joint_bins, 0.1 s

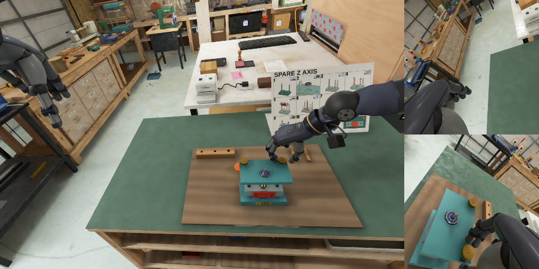R joints 55 70 -83 112 67 -34 2, 463 -257 170, 0 -1 -100, 72 69 -1, 33, tips 14 23 124, 24 71 126, 6 71 125, -10 40 64, -21 39 56. L joints 85 45 -56 102 62 -96 46, 583 222 497, 0 0 -100, -100 0 0, 96, tips 15 12 123, 21 -106 124, 4 -106 125, -13 -107 122, -28 -104 102. Torso joints 907. Base. Camera 188 97 646, 72 -26 -64, -44 -89 -13

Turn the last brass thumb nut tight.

130 125 129 120 157 120 83 88 128 128 128 128 128 128 128 128 128 128 128 128 128 128 128 128 128 128 128 128 128 128 255 128 128 128 128 128 128 128 128 128 128 128 128 128 128 128 128 128 128 128
